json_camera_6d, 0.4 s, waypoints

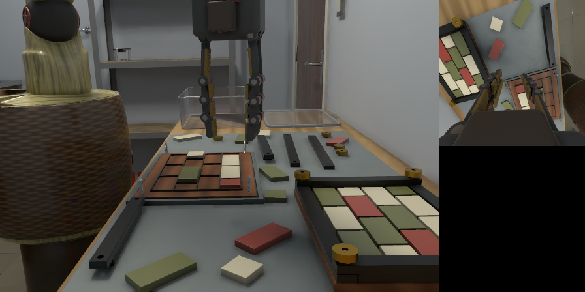R 18 -33 579, 3 97 24, -96 -4 27, 48. Camera 268, -3 -97 -24
{"arm": {"position": [0.018, -0.033, 0.579], "rotation": [-0.273, 0.242, -0.931, -0.961, -0.038, 0.273], "gripper": 0.048}}

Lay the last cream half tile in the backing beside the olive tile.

{"arm": {"position": [0.019, 0.024, 0.473], "rotation": [-0.482, 0.219, -0.848, -0.876, -0.089, 0.474], "gripper": 0.048}}
